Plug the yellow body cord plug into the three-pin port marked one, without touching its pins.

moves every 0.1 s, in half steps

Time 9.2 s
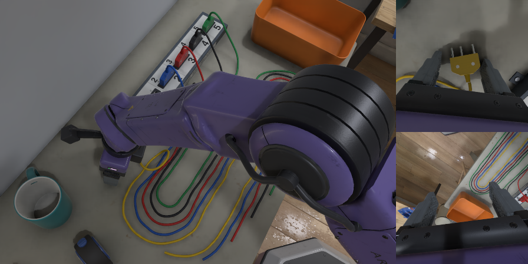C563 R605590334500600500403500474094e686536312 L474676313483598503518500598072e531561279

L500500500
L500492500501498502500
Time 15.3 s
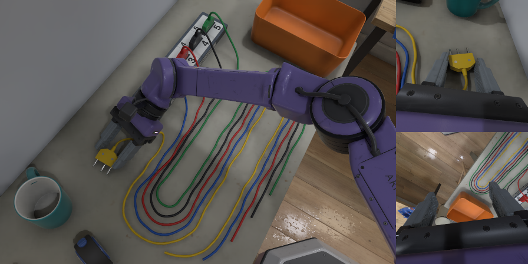C563 R605590334500600500403500474094e686536312 L469674316444563446430500572045e563600307

hold
L500500500500500500496
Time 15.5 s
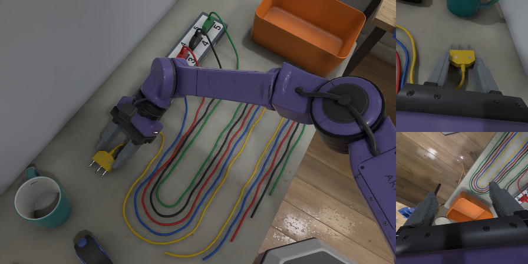C563 R605590334500600500403500474094e686536312 L469674316444563446430500572040e563600307

hold
L500500500500500500496
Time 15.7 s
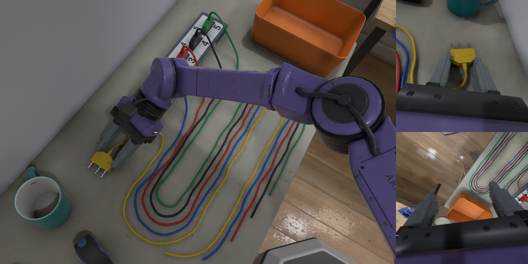C563 R605590334500600500403500474094e686536312 L469674316444563446430500572036e563600307

hold
L500500500500500500496
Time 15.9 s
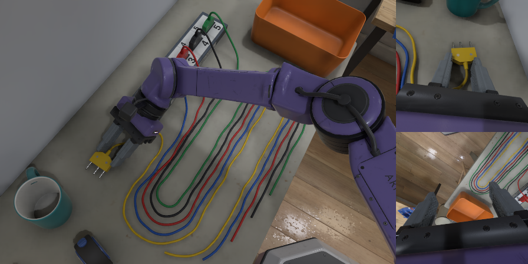C563 R605590334500600500403500474094e686536312 L469674316444563446430500572032e563600307

hold
L500500500500500500496
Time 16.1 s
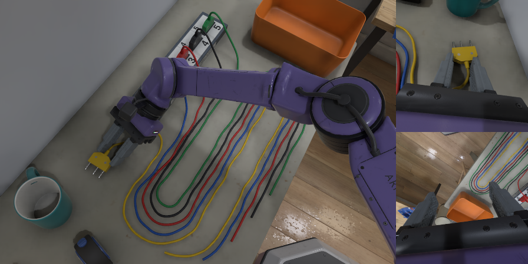C563 R605590334500600500403500474094e686536312 L469674316444563446430500572028e563600307

hold
L502500499500500500496
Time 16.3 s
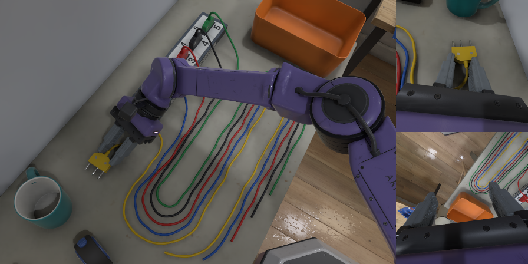C563 R605590334500600500403500474094e686536312 L469674316444563446430500572024e563600307

hold
L502500499500500500496
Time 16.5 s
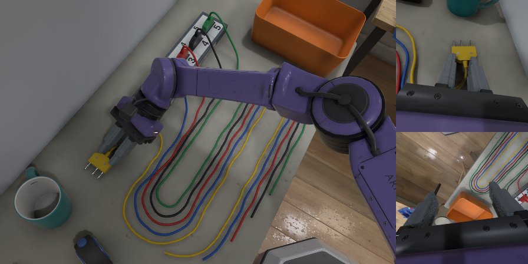C563 R605590334500600500403500474094e686536312 L469674316444563446430500572020e563600307

hold
L500500500500500500496
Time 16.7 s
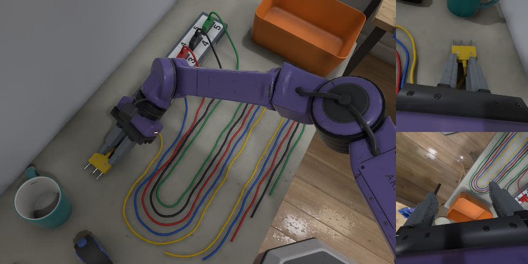C563 R605590334500600500403500474094e686536312 L469674316444563446430500572016e563600307

hold
L500500500500500500496
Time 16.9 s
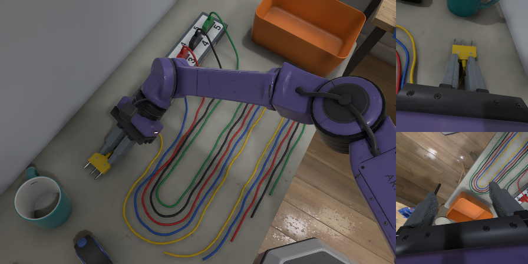C563 R605590334500600500403500474094e686536312 L469674316444563446430500572016e563600307

hold
L500500500500500500497
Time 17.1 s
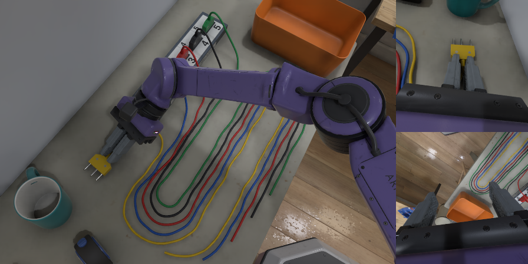C563 R605590334500600500403500474094e686536312 L469674316444563446430500572009e563600307

hold
L500500500500500500497
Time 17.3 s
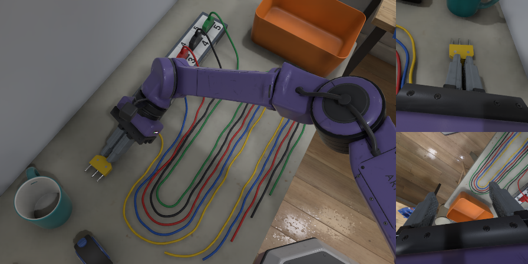C563 R605590334500600500403500474094e686536312 L469674316444563446430500572009e563600307

hold
hold
hold
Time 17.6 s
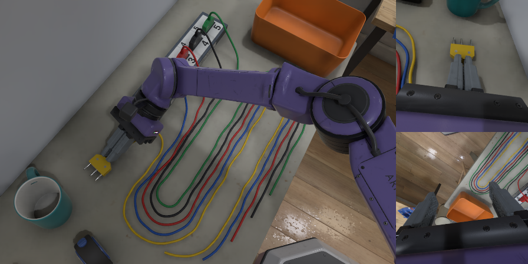C563 R605590334500600500403500474094e686536312 L469674316444563446430500572006e563600307

L500500500500500500540
L500500500500500500540
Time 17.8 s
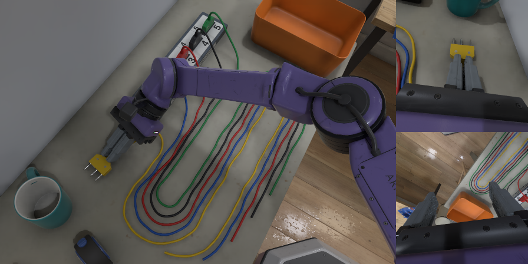C563 R605590334500600500403500474094e686536312 L469674316444563446430500572024e563600307

L500502500500500500540
L499502498500500500521
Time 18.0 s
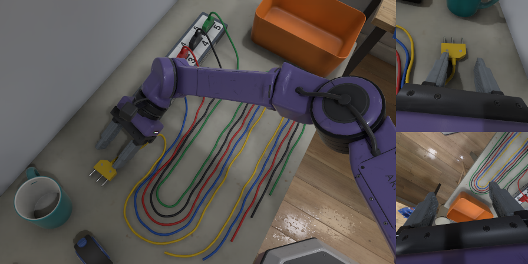C563 R605590334500600500403500474094e686536312 L469674316444563446430500572059e563600307

hold
hold
hold
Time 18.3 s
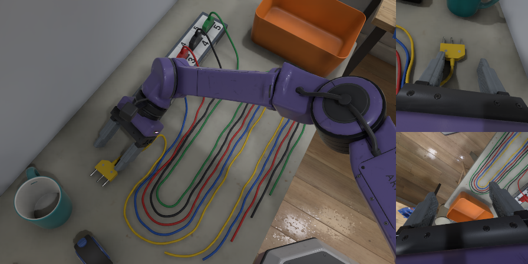C563 R605590334500600500403500474094e686536312 L469674316444563446430500572060e563600307

hold
L499498498505498496500
L500494497508498491500
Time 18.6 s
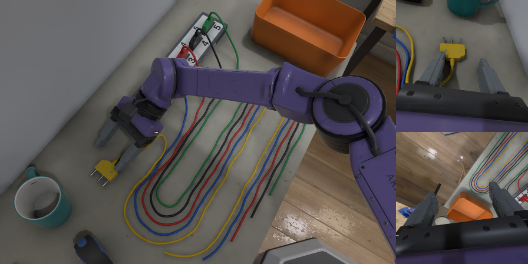C563 R605590334500600500403500474094e686536312 L469674316445564446430500572060e563600307

L502488496513496487500e494470502
L503484495516496485500e491458502
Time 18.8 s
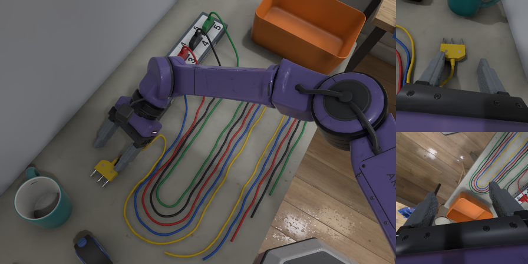C563 R605590334500600500403500474094e686536312 L469674316447566447430500571060e563598307

L505482493517494483500e490458500
L505482491519492482500
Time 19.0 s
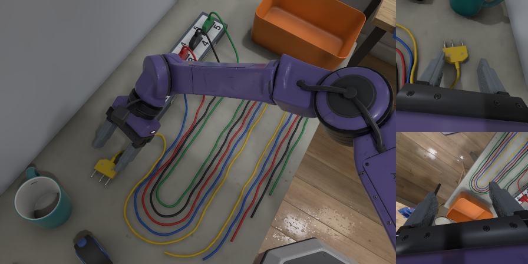C563 R605590334500600500403500474094e686536312 L469672315451572450429500570060e562595307

L507486489517490483500
L509488485517488483500
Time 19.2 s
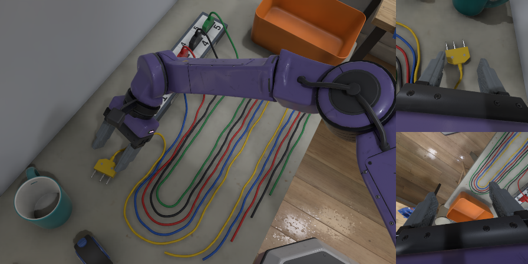C563 R605590334500600500403500474094e686536312 L470671314456576453427500568060e561591307

L510490484514486486500
L510492484513486487500
